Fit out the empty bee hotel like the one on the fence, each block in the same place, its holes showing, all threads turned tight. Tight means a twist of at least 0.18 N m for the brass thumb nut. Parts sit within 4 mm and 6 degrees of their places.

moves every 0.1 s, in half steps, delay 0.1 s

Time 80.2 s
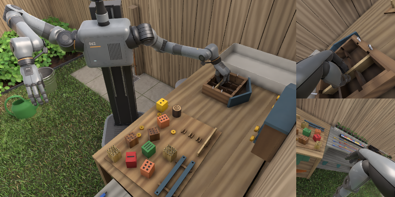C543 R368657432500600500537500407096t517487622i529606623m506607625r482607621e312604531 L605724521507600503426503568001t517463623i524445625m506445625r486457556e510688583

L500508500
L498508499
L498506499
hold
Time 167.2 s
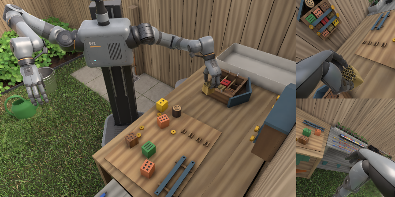C543 R368657431500600500537500407096t517487622i529606623m506607625r482607621e312604531 L578694486500600499452500588040t517482624i526425625m506425624r486457556e524679581

L554500591502476501500
L554500591502476501500t503461487m500520494e468508517
L555500592501478498500e470520505
L555504590501478498500e475516505
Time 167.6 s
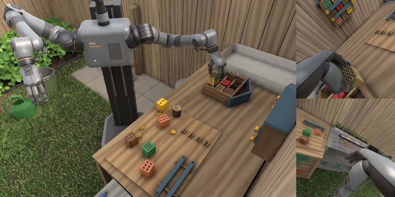C543 R368657432500600500537500407096t517487622i529606623m506607625r482607621e312604531 L590694507499600500438500578040t517482624i526425625m506425625r486457556e517682585

L549518580500478500500
L541532569500480500500
L527540543500486500500
L512542520
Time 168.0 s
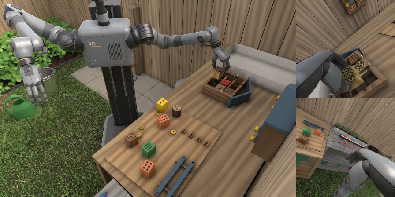C543 R368657432500600500537500407096t517487622i529606623m506607625r482607621e312604531 L599699524500600499427500568040t516482624i526425625m506425625r486457556e512684586

L504526505
hold
hold
hold
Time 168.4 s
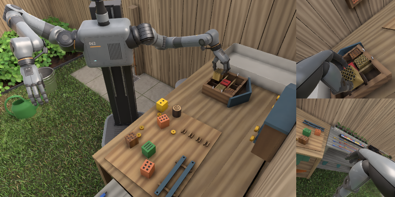C543 R368657431500600500537500407096t517487622i529606623m506607625r482607621e312604531 L600703525500600499426500567040t516482624i526425625m506425625r486457556e511684586

hold
L500500500
L499502502501498498500
L501504503t506461487
L501504503503500499500
L501506503
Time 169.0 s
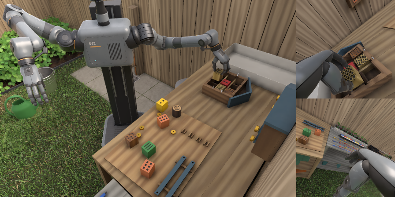C543 R368657431500600500537500407096t517487622i529606623m506607625r482607621e312604531 L600704526500600500425500566040t516482624i526425625m506425625r486457556e511685586

L499508502
L499510502
L500510500
L500510500
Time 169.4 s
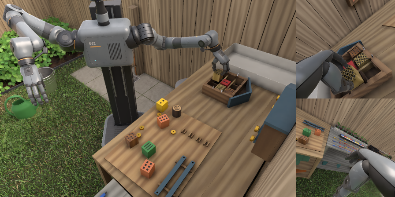C543 R368657432500600500537500407096t517487622i529606623m506607625r482607621e312604531 L600706526501600501426500567040t517482624i526425625m506425625r486457556e510685586

L500510500
L500510500
L500512500
L500512500
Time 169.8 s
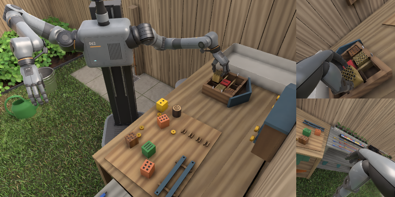C543 R368657431500600500537500407096t517487622i529606623m506607625r482607621e312604531 L600708526500600501426500567040t517482624i526425625m506425625r486457556e509686585

L500510500
L500510500
L500510500
L500510500
